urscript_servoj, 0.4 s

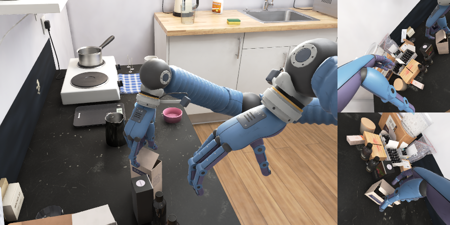R joints 72 44 -36 88 74 -94 -13, 828 -376 925, -11 -10 -99, 72 68 -15, 42, tips 15 3 143, 15 84 142, 6 35 72, -9 33 64. L joints 122 20 -91 103 -103 87 -97, 701 -93 1084, 0 0 -100, -100 0 0, 116, tips 15 27 139, 23 -111 142, 6 -111 142, -11 -111 137. Torso joints 233. Camera 896 261 1455, -17 -84 -52, -98 20 1
servoj([1.2532, 0.7744, -0.6309, 1.5400, 1.2865, -1.6342, -0.2338]) # right
rq_move(163) # right
set_thumb([0.015, 0.003, 0.143]) # right
set_index([0.015, 0.084, 0.142]) # right
set_middle([0.006, 0.035, 0.072]) # right
set_ring([-0.009, 0.033, 0.064]) # right
servoj([2.1371, 0.3573, -1.5842, 1.7911, -1.8057, 1.5260, -1.7010]) # left
rq_move(0) # left
set_thumb([0.015, 0.027, 0.139]) # left
set_index([0.023, -0.111, 0.142]) # left
set_middle([0.006, -0.111, 0.142]) # left
set_ring([-0.011, -0.111, 0.137]) # left
set_torso([0.233])

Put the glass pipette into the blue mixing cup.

servoj([1.1230, 0.8347, -0.5011, 1.6354, 1.3568, -1.3911, -0.2606]) # right
set_thumb([0.015, 0.002, 0.143]) # right
set_index([0.015, 0.082, 0.142]) # right
set_middle([0.006, 0.034, 0.079]) # right
set_ring([-0.009, 0.032, 0.070]) # right
servoj([2.1407, 0.3576, -1.5819, 1.7896, -1.8036, 1.5278, -1.7035]) # left
set_torso([0.231])
